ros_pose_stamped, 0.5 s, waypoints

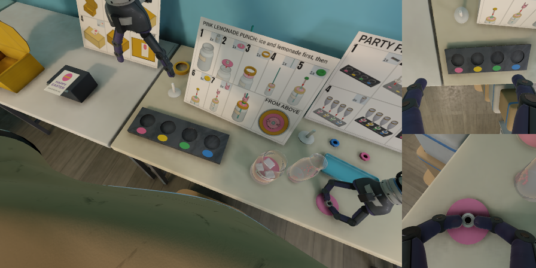R 282 -311 5, -26 46 -85, 87 50 0, 14, tips 0 -17 129, 0 14 130. L 370 293 269, 0 0 -100, 0 -100 0, 126, tips 0 75 146, 0 -74 147. Base. Camera 82 23 581, 44 17 -88, 37 -93 0
right_pose: {position: {x: 0.2815, y: -0.3106, z: 0.0046}, orientation: {x: -0.481, y: -0.833, z: -0.138, w: 0.238}}
right_gripper: {position: 0.0140}
right_thumb: {thumb_x: 0.0000, thumb_y: -0.0170, thumb_z: 0.1289}
right_index: {index_x: 0.0000, index_y: 0.0136, index_z: 0.1298}
left_pose: {position: {x: 0.3704, y: 0.2931, z: 0.2690}, orientation: {x: 1.000, y: 0.000, z: -0.001, w: 0.000}}
left_gripper: {position: 0.1261}
left_thumb: {thumb_x: 0.0000, thumb_y: 0.0746, thumb_z: 0.1460}
left_index: {index_x: 0.0000, index_y: -0.0740, index_z: 0.1466}
base: {forward: 0.0000, left: 0.0000, turn_left: 0.000}

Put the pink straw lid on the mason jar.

right_pose: {position: {x: 0.2870, y: -0.3151, z: 0.0349}, orientation: {x: -0.470, y: -0.835, z: -0.148, w: 0.246}}
right_gripper: {position: 0.0000}
right_thumb: {thumb_x: 0.0000, thumb_y: -0.0158, thumb_z: 0.1292}
right_index: {index_x: 0.0000, index_y: 0.0108, index_z: 0.1291}
left_pose: {position: {x: 0.3705, y: 0.2930, z: 0.2690}, orientation: {x: 1.000, y: 0.000, z: -0.001, w: 0.000}}
base: {forward: 0.0000, left: 0.0001, turn_left: 0.000}
